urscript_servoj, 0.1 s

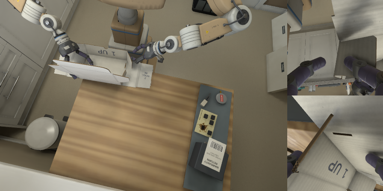R joints 55 49 -82 116 -22 -31 -42, 439 -121 866, 55 56 -63, -83 42 -36, 92, tips 0 -55 146, 0 54 147. L joints 54 52 -68 118 -53 5 -42, 302 109 884, -4 -74 -67, 99 -10 5, 26, tips 0 21 146, 0 -22 147. Torso joints 492. Base. Camera 703 215 1547, -28 -2 -96, -21 98 5
servoj([0.9619, 0.8629, -1.4294, 2.0255, -0.3762, -0.5340, -0.7411]) # right
rq_move(69) # right
set_thumb([0.000, -0.055, 0.146]) # right
set_index([0.000, 0.054, 0.147]) # right
servoj([0.9425, 0.9161, -1.1855, 2.0679, -0.9240, 0.0838, -0.7276]) # left
rq_move(202) # left
set_thumb([0.000, 0.021, 0.146]) # left
set_index([0.000, -0.022, 0.147]) # left
set_torso([0.492])
set_base([0.000, 0.000, 0.0000])

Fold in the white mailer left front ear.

servoj([0.9292, 0.8421, -1.4526, 2.0117, -0.3213, -0.5857, -0.8342]) # right
rq_move(43) # right
set_thumb([0.000, -0.051, 0.147]) # right
set_index([0.000, 0.067, 0.146]) # right
servoj([0.9455, 0.9087, -1.1854, 2.0687, -0.9263, 0.0793, -0.7209]) # left
rq_move(199) # left
set_thumb([0.000, 0.023, 0.147]) # left
set_index([0.000, -0.021, 0.147]) # left
set_base([0.000, 0.000, 0.0001])
